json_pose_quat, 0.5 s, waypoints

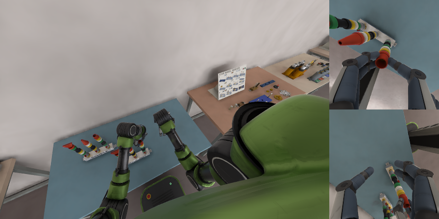R 432 -172 1073, -12 4 -99, -94 31 13, 45, tips 0 -32 145, 12 31 147, -12 31 147. L 423 -8 1063, -5 13 -99, 42 -90 -14, 16, tips 0 14 142, 12 -18 145, -12 -19 145. Base. Camera 95 -32 1789, 55 -26 -79, -43 -90 0
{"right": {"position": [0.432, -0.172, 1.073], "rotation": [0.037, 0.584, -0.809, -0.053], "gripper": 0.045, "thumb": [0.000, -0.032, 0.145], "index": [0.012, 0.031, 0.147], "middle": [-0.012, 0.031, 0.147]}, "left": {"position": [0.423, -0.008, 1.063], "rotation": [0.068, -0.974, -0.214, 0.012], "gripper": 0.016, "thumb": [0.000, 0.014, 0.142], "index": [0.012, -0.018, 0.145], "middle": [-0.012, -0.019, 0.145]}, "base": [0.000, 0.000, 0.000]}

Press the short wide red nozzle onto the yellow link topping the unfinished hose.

{"right": {"position": [0.435, -0.171, 1.072], "rotation": [0.039, 0.586, -0.807, -0.055], "thumb": [0.000, -0.031, 0.146], "index": [0.012, 0.031, 0.146], "middle": [-0.012, 0.030, 0.147]}, "left": {"position": [0.423, -0.006, 1.065], "rotation": [0.075, -0.974, -0.214, 0.017], "gripper": 0.001, "thumb": [0.000, -0.020, 0.119], "index": [0.012, 0.016, 0.128], "middle": [-0.012, 0.014, 0.129]}}
